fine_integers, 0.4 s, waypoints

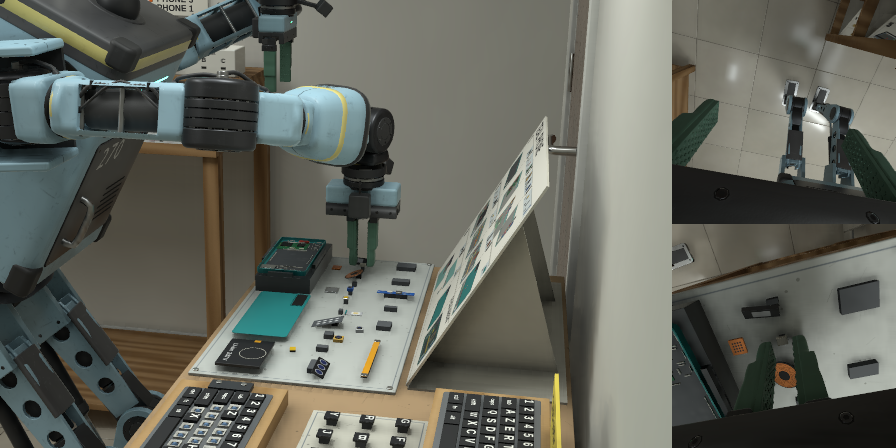R 537 -83 879, 0 0 -100, 100 -2 0, 17. L 329 231 1105, 0 0 -100, 0 -100 0, 110. Base. Camera 757 -1616 1405, -16 94 -29, 98 17 1
53733,-8264,87916,-22432,-21978,-59,1700,32869,23064,110470,-31412,2,15,11000,0,0,0

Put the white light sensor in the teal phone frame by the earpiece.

53734,-8262,87584,-22431,-21991,-72,1700,32868,23070,110510,-31413,1,10,11000,-4,5,3
